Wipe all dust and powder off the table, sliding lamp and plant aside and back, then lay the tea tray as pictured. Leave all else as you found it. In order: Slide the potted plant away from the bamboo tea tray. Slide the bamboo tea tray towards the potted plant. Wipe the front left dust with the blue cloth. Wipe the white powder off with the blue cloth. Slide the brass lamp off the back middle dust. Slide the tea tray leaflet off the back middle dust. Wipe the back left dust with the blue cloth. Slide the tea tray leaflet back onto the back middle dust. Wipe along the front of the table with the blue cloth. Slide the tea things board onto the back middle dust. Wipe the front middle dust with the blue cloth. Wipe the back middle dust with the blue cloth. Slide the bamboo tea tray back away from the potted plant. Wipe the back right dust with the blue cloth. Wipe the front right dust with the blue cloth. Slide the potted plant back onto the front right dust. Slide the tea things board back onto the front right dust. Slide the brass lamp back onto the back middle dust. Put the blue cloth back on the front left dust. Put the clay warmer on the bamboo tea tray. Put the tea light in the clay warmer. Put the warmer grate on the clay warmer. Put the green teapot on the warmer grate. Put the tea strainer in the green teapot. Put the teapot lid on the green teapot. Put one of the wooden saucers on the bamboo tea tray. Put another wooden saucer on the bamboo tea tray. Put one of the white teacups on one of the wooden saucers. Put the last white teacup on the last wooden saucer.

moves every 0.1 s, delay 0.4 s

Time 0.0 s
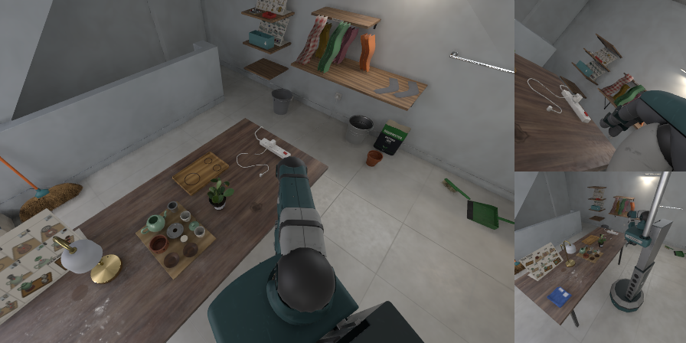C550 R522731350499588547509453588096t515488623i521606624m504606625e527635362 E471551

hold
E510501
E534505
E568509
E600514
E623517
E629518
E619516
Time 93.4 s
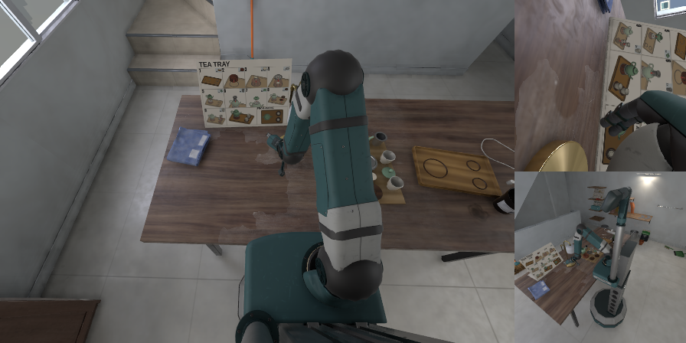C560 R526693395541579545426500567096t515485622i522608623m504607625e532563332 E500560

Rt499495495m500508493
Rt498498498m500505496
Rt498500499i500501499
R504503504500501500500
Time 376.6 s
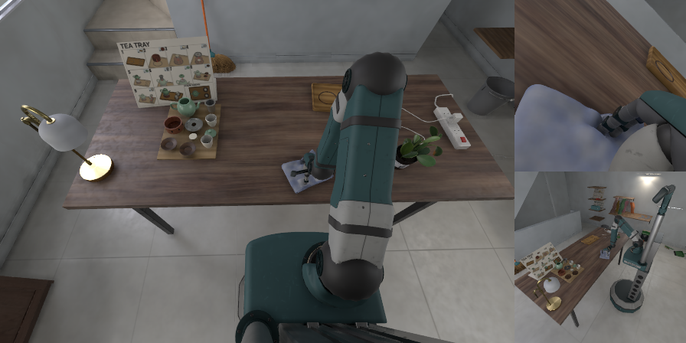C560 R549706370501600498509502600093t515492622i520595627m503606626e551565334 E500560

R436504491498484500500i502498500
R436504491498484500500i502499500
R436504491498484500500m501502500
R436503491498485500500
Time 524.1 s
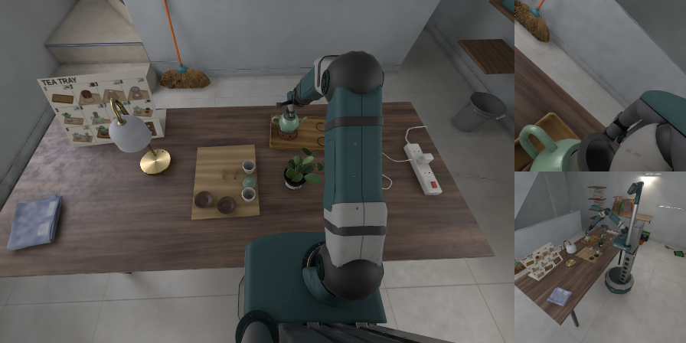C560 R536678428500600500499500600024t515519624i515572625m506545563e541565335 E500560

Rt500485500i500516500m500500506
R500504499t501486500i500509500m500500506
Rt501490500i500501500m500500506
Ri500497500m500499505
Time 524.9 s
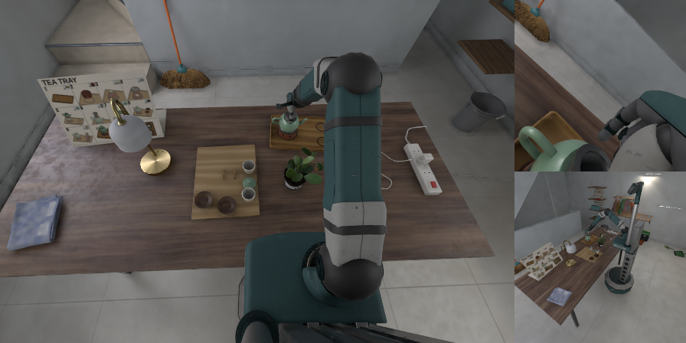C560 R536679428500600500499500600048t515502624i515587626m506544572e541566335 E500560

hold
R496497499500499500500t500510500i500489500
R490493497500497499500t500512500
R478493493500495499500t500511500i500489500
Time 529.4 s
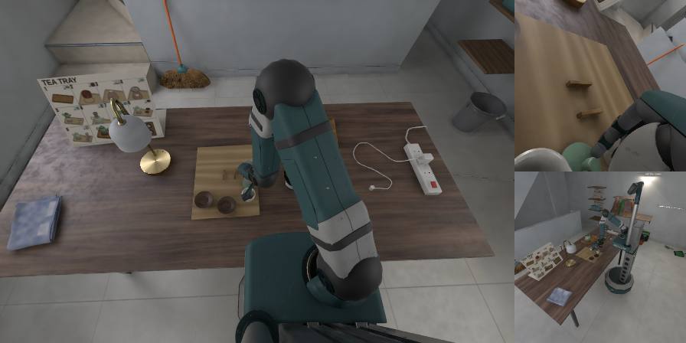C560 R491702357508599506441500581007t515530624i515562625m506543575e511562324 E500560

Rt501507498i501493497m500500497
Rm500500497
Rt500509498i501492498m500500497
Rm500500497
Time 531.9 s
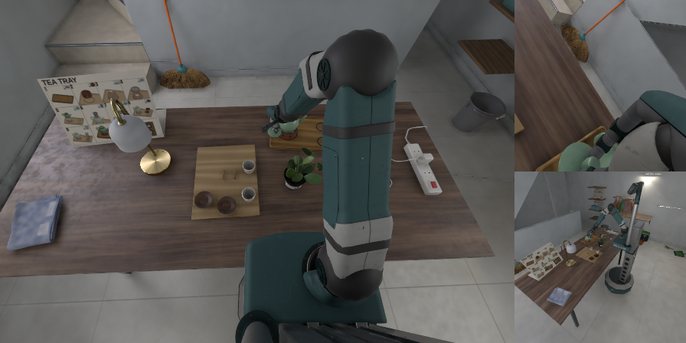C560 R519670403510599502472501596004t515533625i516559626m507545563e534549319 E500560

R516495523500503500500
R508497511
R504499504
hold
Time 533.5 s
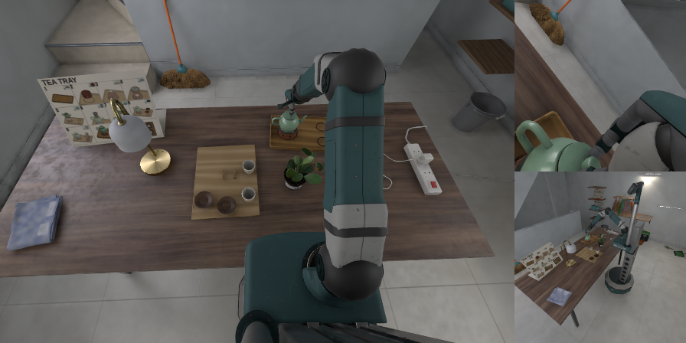C560 R536674428510599502484500599004t515532624i516559626m507545563e541563333 E500560

Rt500497500i499506500m500499504
Ri499502500m500499508
Rt500501500
Ri500499500m500501504
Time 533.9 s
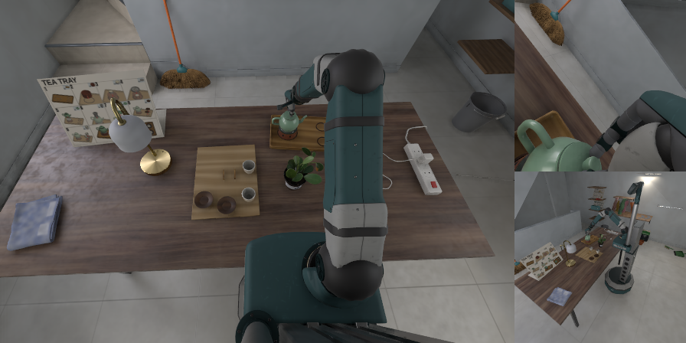C560 R536675428510599502484500599010t515528624i516563626m507545563e541563333 E500560

Rm499500502
Rm499500502
hold
R500499500t500495500i500505500m500500502
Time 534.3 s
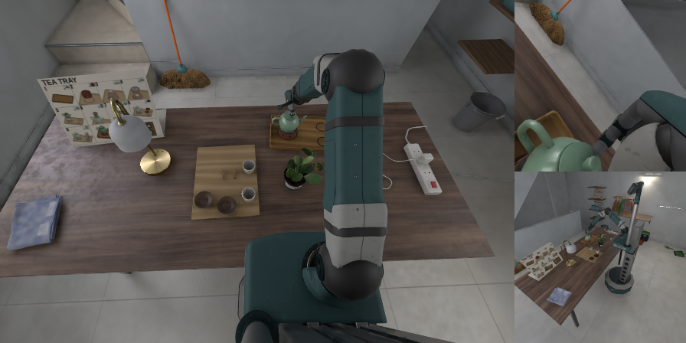C560 R536675428510599502484500599014t515526624i515567626m507543571e541563333 E500560

R499491499t500483500i500517500
R495485496t500472500i500528500
R485490489500500502500t500474500i500525500
R473500482500500503500i500515499
R464508476500499505500
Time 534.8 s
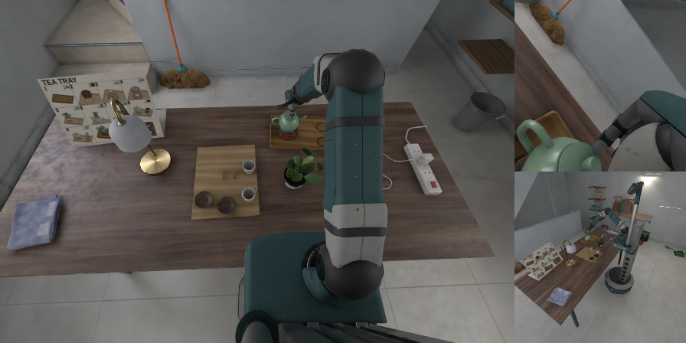C560 R536674428510599502484500599017t515524625i515570626m506543574e541563333 E500560

R458511471500499506500
R455511469500499506500
R454511470500499506500
R454512470500498506500
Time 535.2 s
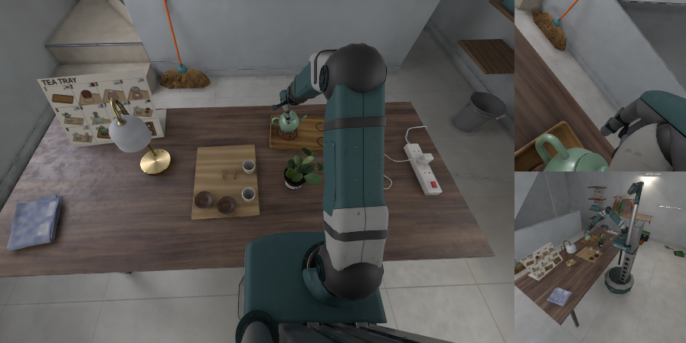C560 R526672421506600503483498599060t515495625i515598626m506543574e537558329 E500560

R454512469500498506500
R454511469499498507500
R454511468499498507500
R456511465499498506500
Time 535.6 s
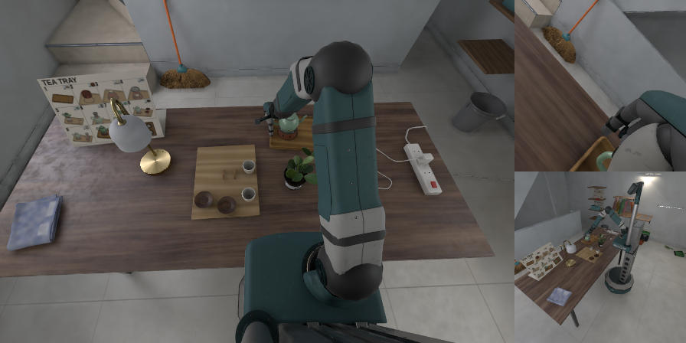C560 R507677408497600503481497598061t515495625i515599625m506543574e529556326 E500560

R459511462498497506500
R463510459498498506500
R466510457498498506500
R467510455498497506500
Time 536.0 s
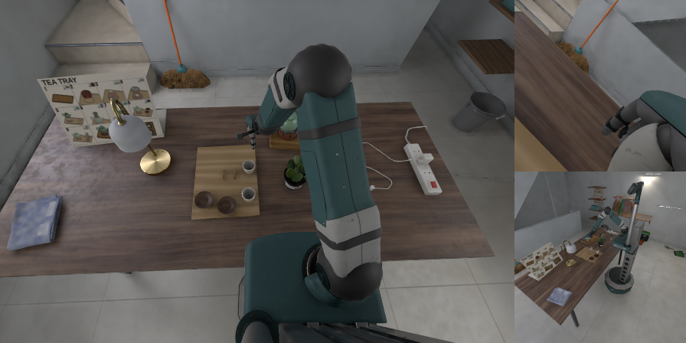C560 R488682395488599502479496598061t515495625i515599625m506543574e521556324 E500560

R467510455498497506500
R467510455497497506500
R467510455497496506500
R467510454497496506500
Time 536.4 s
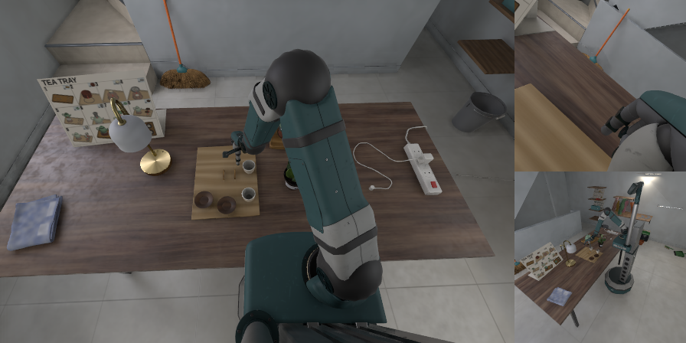C560 R476686380480598499476496597061t515495625i515599625m506543574e515556321 E500560

R467510454497495506500
R467510455497495506500
R469510458496495506500
R475508466497496504500
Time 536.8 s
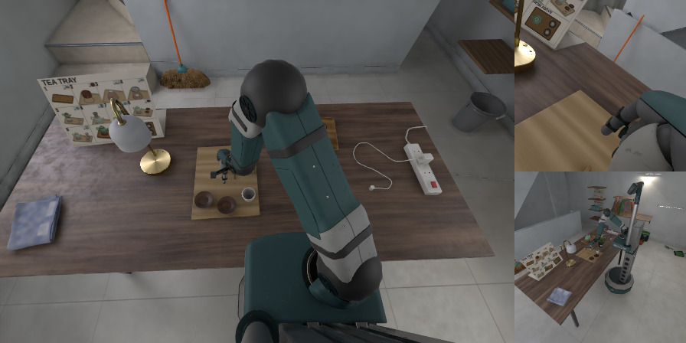C560 R462690361472596494471497596061t515495625i515599625m506543574e506557316 E500560

R483505476498497503500
R491502487
R496501495
hold
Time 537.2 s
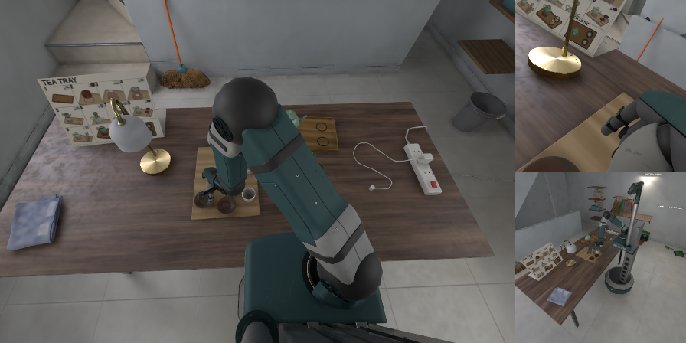C560 R448694342465593488464499593061t515495625i515599625m506543574e494561310 E500560

hold
R500508499
R500516498
R499519499
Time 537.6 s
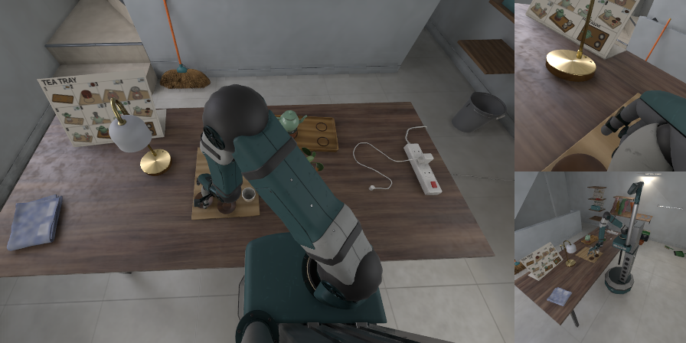C560 R446695339464592486463500593061t515495625i515599625m506543574e492561309 E500560

R499517500500500500500
R500514499
R501512499
R500507500
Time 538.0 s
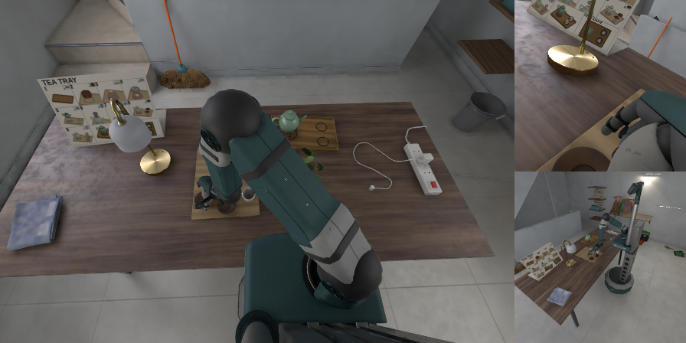C560 R446700338464592486463500593061t515495625i515599625m506543574e489566311 E500560

hold
hold
Rt500505500i500494500
Rt500503500i500498500
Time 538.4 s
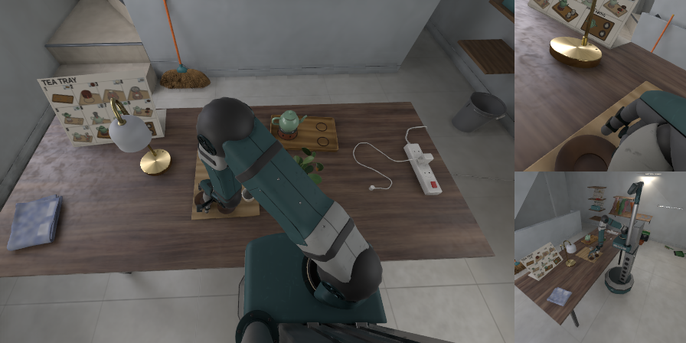C560 R446705338464592486463500593061t515495625i515599625m506543574e487571313 E500560

Rt500505501i500495501m500500498
Rt500503500i500496500m500501500
Ri500496500
Rt500501499m500500501
Rt500502499i500497499
Rt500503500
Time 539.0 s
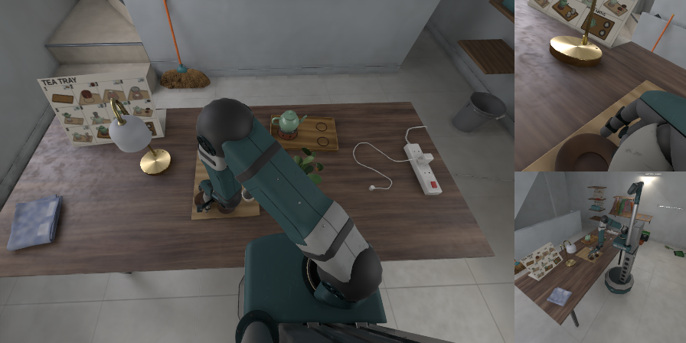C560 R446705338464592486463500593054t515499625i515594626m506543573e487571313 E500560

Ri500499500
Rt500507501i500495501m500500498
Rt500506500m500500497
Rm500500497
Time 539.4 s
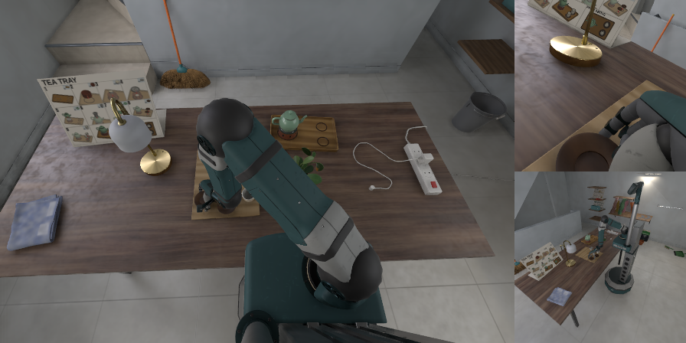C560 R446705338464592486463500593049t515502624i515589625m506544574e487571313 E500560

Rm500500497
Rm500500497
Rm500500497
hold
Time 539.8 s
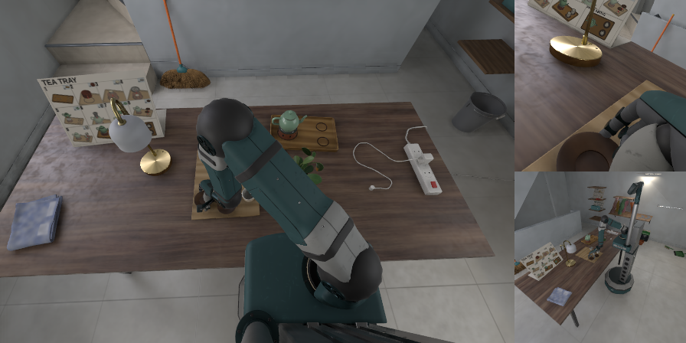C560 R446705338464592486463500593046t515504625i515588626m506544572e487571313 E500560

Rm500500498
R500498501
R501489502
R502479506500501500500
R506474519500504500500
R510474532500507500500
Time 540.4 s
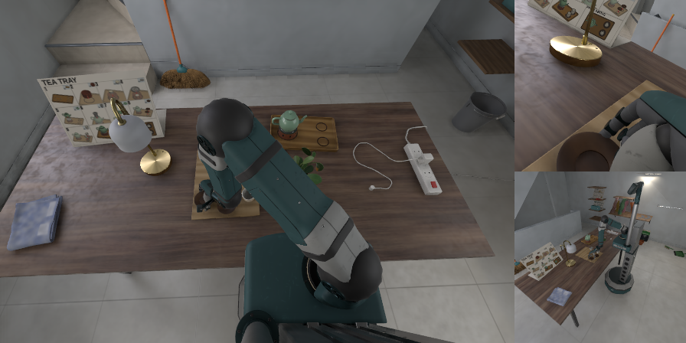C560 R446705338464592486463500593046t515504624i515588626m506544567e487570313 E500560

R512473541500509500500
R514472545500509500500
R514472547500509500500
R515473547500509500500
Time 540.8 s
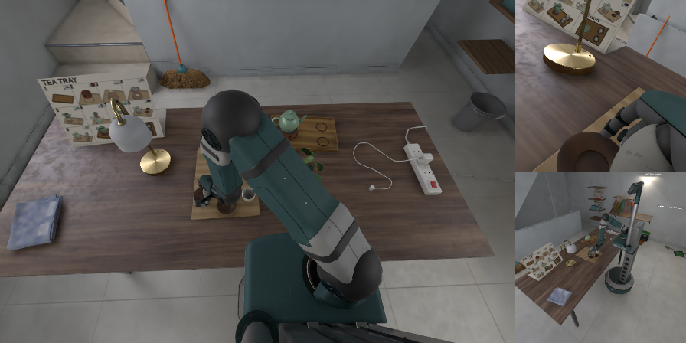C560 R447697344463592487467500594046t515504624i515588626m506544567e494562312 E500560

R518473547500509500500
R522474546500509500500
R527477544500509500500
R532479543500510500500
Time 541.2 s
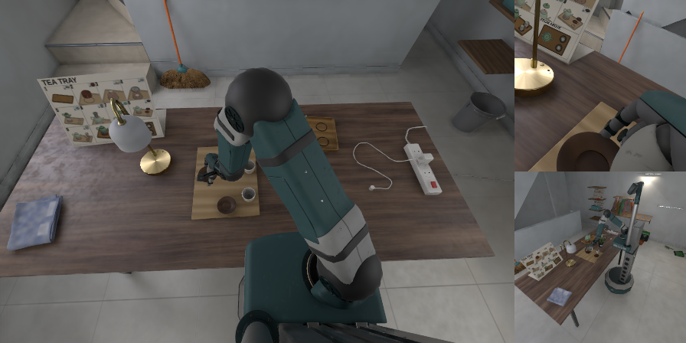C560 R452685362462592492479500598046t515504624i515588626m506544567e504556314 E500560

R537483540500510500500
R542486537501510500500
R546490533501510500500
R549493529500511500500
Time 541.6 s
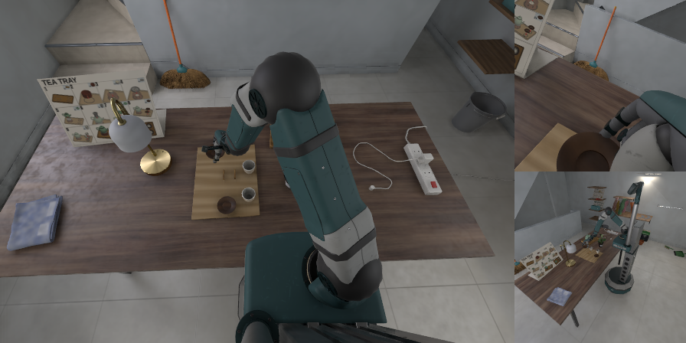C560 R462675381461592497493500600046t515504624i515588626m506544567e513552315 E500560

R552497525500511500500
R554499522500511499500
R555500519500511499500
R556500517500511500500
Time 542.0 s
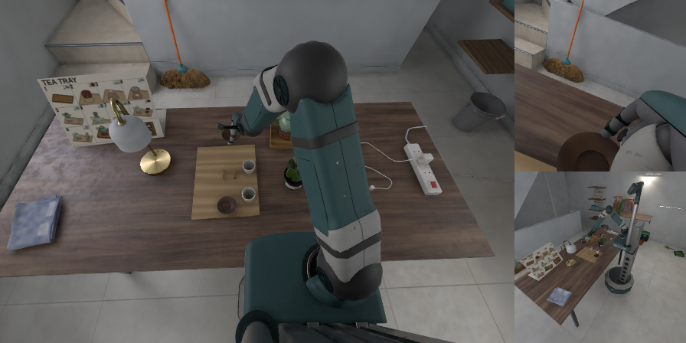C560 R479669396461592503508500600046t515504624i515588626m506544567e521551318 E500560

R557500514500511500500
R557500512500511500500
R557500510500511499500
R558500508500511499500
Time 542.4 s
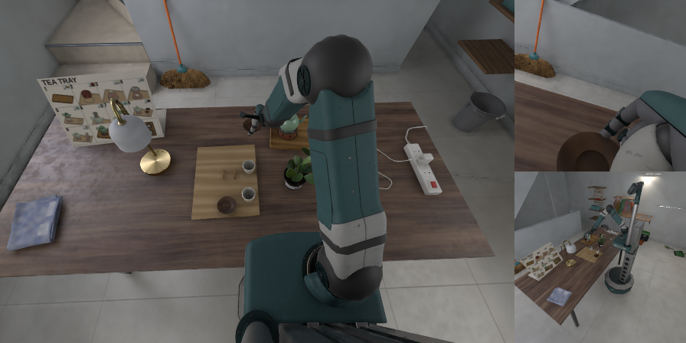C560 R501669405462592509524500597046t515504624i515588626m506544567e530551321 E500560

R559500505500511499500
R559500503501511500500
R558500501501511500500
R558500499500511500500
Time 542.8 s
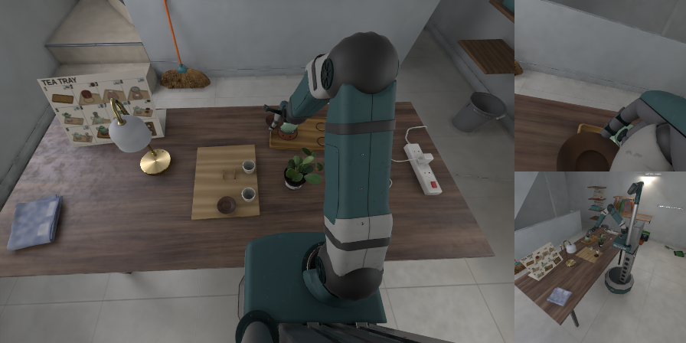C560 R524669410464592515539500592046t515504624i515588626m506544567e540551322 E500560

R558500498500511500500
R558501500500510499500
R554507508500509499500
R548515517500508500500
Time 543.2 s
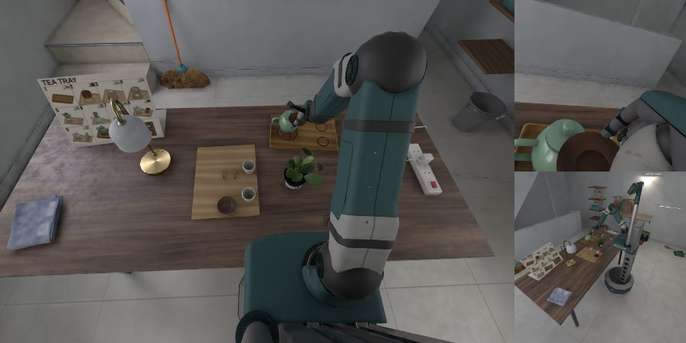C560 R545669411466592521552500585046t515504624i515588626m506544567e547551322 E500560

R535524528500505500500
R522530537
R514533541
R511533540
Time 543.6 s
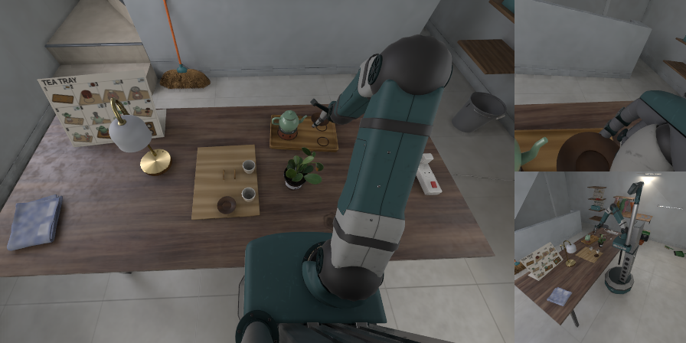C560 R570671414470592526565500576046t515504624i515588626m506544567e558555325 E500560

R508526532
R505517522
R502508511
hold
